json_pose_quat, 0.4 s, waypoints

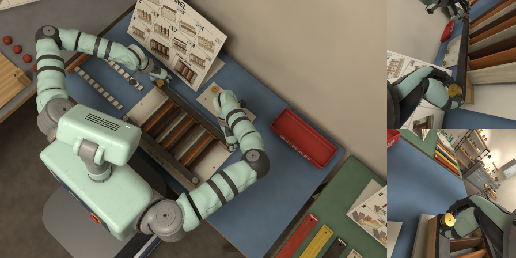R 457 -180 909, 0 0 -100, -56 -83 0, 30, tips 13 18 104, 20 60 105, 5 61 105. L 458 187 907, -1 1 -100, -66 75 2, 30, tips 13 -18 104, 20 -60 105, 6 -61 105. Base. Camera 6 -306 2305, 27 18 -95, 67 -74 5
{"right": {"position": [0.457, -0.180, 0.909], "rotation": [0.002, -0.956, 0.293, 0.003], "gripper": 0.030, "thumb": [0.013, 0.018, 0.104], "index": [0.020, 0.060, 0.105], "middle": [0.005, 0.061, 0.105]}, "left": {"position": [0.458, 0.187, 0.907], "rotation": [0.004, 0.350, -0.937, -0.009], "gripper": 0.030, "thumb": [0.013, -0.018, 0.104], "index": [0.020, -0.060, 0.105], "middle": [0.006, -0.061, 0.105]}, "base": [0.000, 0.000, 0.000]}

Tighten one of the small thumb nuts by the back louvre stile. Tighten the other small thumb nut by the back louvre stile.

{"right": {"position": [0.458, -0.181, 0.909], "rotation": [-0.002, -0.992, -0.125, 0.001], "index": [0.020, 0.061, 0.105]}, "left": {"position": [0.459, 0.186, 0.907], "rotation": [0.001, 0.706, -0.708, 0.000], "thumb": [0.012, -0.018, 0.104], "middle": [0.006, -0.060, 0.105]}}
